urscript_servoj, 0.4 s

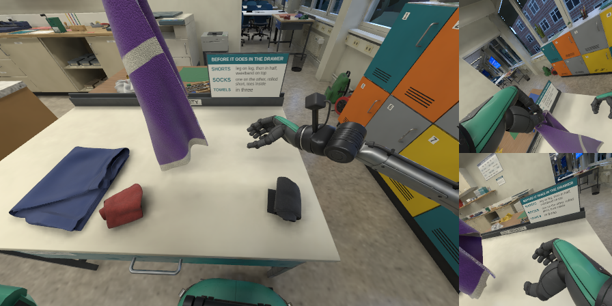R joints 58 56 -55 122 52 -36 88, 518 -18 933, 2 85 -53, 100 -3 -1, 49, tips 15 15 124, 21 79 126, 4 79 126, -13 80 122, -27 82 110. L joints 126 42 -45 75 91 -99 6, 508 206 1347, 23 -17 -96, -78 56 -28, 0, tips 21 -42 124, 23 -56 127, 3 -46 123, -12 -47 122, -28 -49 109. Torso joints 186. Base. Head 6 36. Camera 172 9 1231, 68 8 -73, 10 -100 -2
servoj([1.0050, 0.9695, -0.9626, 2.1377, 0.9032, -0.6360, 1.5361]) # right
rq_move(125) # right
set_thumb([0.015, 0.015, 0.124]) # right
set_index([0.021, 0.079, 0.126]) # right
set_middle([0.004, 0.079, 0.126]) # right
set_ring([-0.013, 0.080, 0.122]) # right
set_little([-0.027, 0.082, 0.110]) # right
servoj([2.1930, 0.7264, -0.7936, 1.3110, 1.5835, -1.7341, 0.1007]) # left
rq_move(255) # left
set_thumb([0.021, -0.042, 0.124]) # left
set_index([0.023, -0.056, 0.127]) # left
set_middle([0.003, -0.046, 0.123]) # left
set_ring([-0.012, -0.047, 0.122]) # left
set_little([-0.028, -0.049, 0.109]) # left
set_torso([0.186])
set_base([0.000, 0.000, 0.0000])
set_head([0.0989, 0.6203])

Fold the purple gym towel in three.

servoj([0.9819, 0.9481, -0.9439, 2.1667, 0.8238, -0.6704, 1.6148]) # right
rq_move(124) # right
set_thumb([0.015, 0.015, 0.125]) # right
set_index([0.021, 0.078, 0.126]) # right
set_ring([-0.013, 0.079, 0.122]) # right
set_little([-0.027, 0.082, 0.109]) # right
servoj([2.1939, 0.7261, -0.7937, 1.3107, 1.5833, -1.7349, 0.1010]) # left
set_thumb([0.021, -0.079, 0.103]) # left
set_index([0.018, -0.027, 0.114]) # left
set_middle([0.005, -0.039, 0.120]) # left
set_base([0.000, 0.000, 0.0001])
set_head([0.0968, 0.6209])
